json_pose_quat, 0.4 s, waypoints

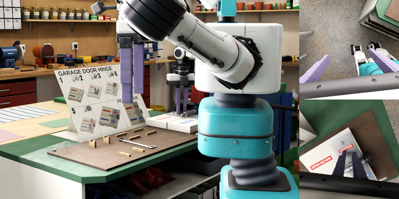R 246 -704 63, 0 0 -100, -93 -36 0, 19. L 280 220 283, 0 0 -100, 0 -100 0, 128. Base. Camera 85 1201 437, 16 -97 -17, -99 -16 0
{"right": {"position": [0.246, -0.704, 0.063], "rotation": [0.002, -0.824, 0.566, -0.001], "gripper": 0.019}, "left": {"position": [0.280, 0.220, 0.283], "rotation": [0.000, -1.000, 0.000, 0.000], "gripper": 0.128}, "base": [0.000, 0.000, 0.000]}

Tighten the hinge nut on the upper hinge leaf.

{"right": {"position": [0.246, -0.704, 0.062], "rotation": [0.000, -0.993, 0.121, 0.001]}}
